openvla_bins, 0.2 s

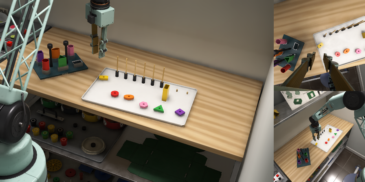R -191 -199 1907, -9 81 59, 70 47 -54, 39. Base. Camera 1987, 7 -82 -57

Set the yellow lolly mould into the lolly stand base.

165 138 120 129 117 121 56 128 128 128
